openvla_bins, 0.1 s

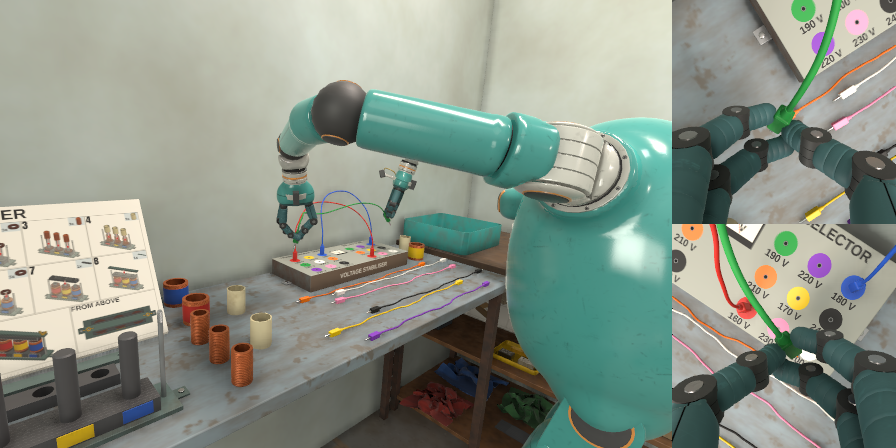R 179 -35 1285, -35 92 17, 19 -11 98, 0, tips 0 -8 144, 12 13 148, -12 -1 143. L -98 26 974, -1 88 47, 99 -6 12, 0, tips 0 7 143, 12 -13 147, -12 1 143. Base. Camera 411, 5 -98 -21

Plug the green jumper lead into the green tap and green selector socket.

115 128 130 121 132 139 0 128 128 128 128 128 128 128 128 128 130 126 142 138 123 119 0 128 129 129 128 126 128 128 126 129 128 128 128
